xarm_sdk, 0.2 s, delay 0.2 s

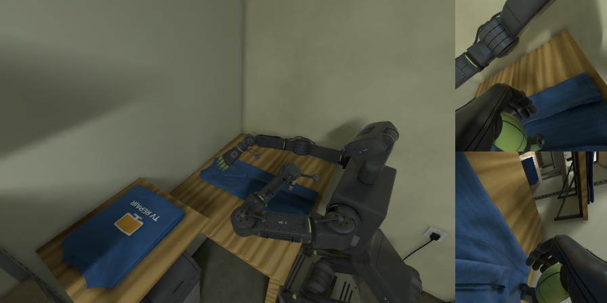R 694 17 885, 56 5 -83, -4 100 4, 31, tips 15 25 124, 21 70 125, 4 70 125, -12 72 122, -28 74 109. L 300 -30 931, 2 -5 -100, -32 94 -6, 34, tips 15 -22 124, 21 -71 125, 4 -72 125, -12 -72 121, -28 -74 109. Base. Camera 64 775 1745, 50 -62 -60, -79 -61 -2
right.set_servo_cartesian([693.5, 16.8, 884.6, 177.4, 34.0, -179.3])
right.set_gripper_position(271)
right.move_thumb(15.1, 24.7, 123.7)
right.move_index(21.1, 70.2, 125.2)
right.move_middle(4.2, 70.4, 125.2)
right.move_ring(-12.3, 72.3, 121.9)
right.move_little(-27.7, 73.8, 109.3)
left.set_servo_cartesian([299.9, -29.9, 931.1, -176.7, 0.2, -161.1])
left.set_gripper_position(305)
left.move_thumb(15.3, -22.0, 124.3)
left.move_index(21.3, -71.4, 125.0)
left.move_middle(4.1, -71.5, 125.3)
left.move_ring(-12.4, -72.0, 121.3)
left.move_little(-27.7, -74.2, 109.4)
base.move(0.0, 0.0, 0.0)

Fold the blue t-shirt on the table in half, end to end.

right.set_servo_cartesian([693.1, 5.5, 898.4, 176.3, 30.4, -187.8])
right.set_gripper_position(303)
right.move_thumb(15.1, 21.8, 123.8)
right.move_index(21.3, 70.6, 125.2)
right.move_middle(4.1, 71.8, 125.2)
right.move_ring(-12.3, 72.3, 122.0)
right.move_little(-27.6, 73.6, 109.3)
left.set_servo_cartesian([360.4, 14.3, 932.9, -177.4, 0.6, -148.3])
left.set_gripper_position(307)
left.move_thumb(15.2, -21.4, 124.9)
left.move_index(20.9, -71.7, 124.8)
left.move_middle(4.1, -72.2, 125.2)
left.move_ring(-12.4, -72.0, 121.2)
left.move_little(-27.6, -74.3, 109.4)
